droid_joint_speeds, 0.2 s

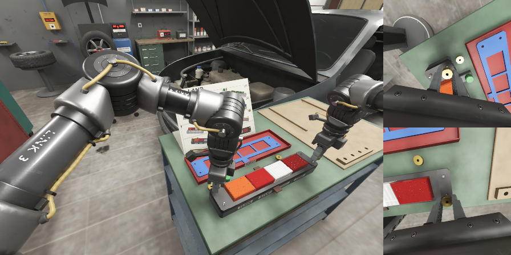R joints 108 30 -133 56 -70 31 -100, 645 -430 87, 0 0 -100, 59 -81 0, 23. L joints 108 -5 -106 94 -71 16 91, 466 -33 87, 0 0 -100, 99 -16 0, 23. Torso joints 764. Base. Camera 139 9 556, 80 10 -59, 12 -99 0

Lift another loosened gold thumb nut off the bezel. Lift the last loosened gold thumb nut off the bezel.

[-0.12, 0.10, 0.45, -0.15, -0.38, -0.27, 1.64, 1.00, 0.16, -0.01, -0.13, 0.15, 0.21, 0.11, -1.82, 1.00, -0.001, 0.000, 0.000, 0.00]
